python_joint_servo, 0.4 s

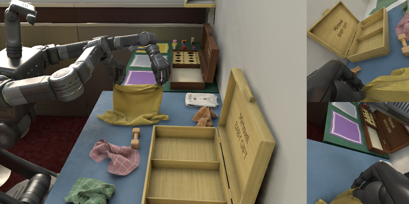R joints 113 13 -84 96 -94 69 -150, 468 103 969, 0 -7 -100, 55 83 -6, 0, tips 13 46 124, 23 56 127, 1 52 127, -12 47 122, -27 49 109. L joints 104 26 -78 57 105 -64 -31, 685 100 970, 10 -10 -99, -51 85 -14, 0, tips 17 -36 125, 21 -51 126, 5 -49 126, -12 -47 122, -27 -49 109. Torso joints 181. Base. Camera 742 -1209 1561, -6 88 -47, 100 6 -1
right.servo_j([1.971, 0.220, -1.469, 1.671, -1.647, 1.201, -2.622])
right.gripper.move(0.000)
right.move_thumb(0.013, 0.046, 0.124)
right.move_index(0.023, 0.056, 0.127)
right.move_middle(0.001, 0.052, 0.127)
right.move_ring(-0.012, 0.047, 0.122)
right.move_little(-0.027, 0.049, 0.109)
left.servo_j([1.811, 0.452, -1.353, 0.994, 1.839, -1.110, -0.539])
left.gripper.move(0.000)
left.move_thumb(0.017, -0.036, 0.125)
left.move_index(0.021, -0.051, 0.126)
left.move_middle(0.005, -0.049, 0.126)
left.move_ring(-0.012, -0.047, 0.122)
left.move_little(-0.027, -0.049, 0.109)
torso.move(0.181)
base.move(0.000, 0.000, 0.000)

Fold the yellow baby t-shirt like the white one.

right.servo_j([1.974, 0.225, -1.466, 1.673, -1.642, 1.204, -2.624])
right.gripper.move(0.001)
right.move_thumb(0.019, 0.076, 0.108)
right.move_index(0.019, 0.035, 0.117)
right.move_middle(0.005, 0.039, 0.120)
left.servo_j([1.814, 0.448, -1.353, 0.992, 1.837, -1.111, -0.536])
left.move_thumb(0.020, -0.071, 0.108)
left.move_index(0.019, -0.032, 0.117)
left.move_middle(0.005, -0.038, 0.120)
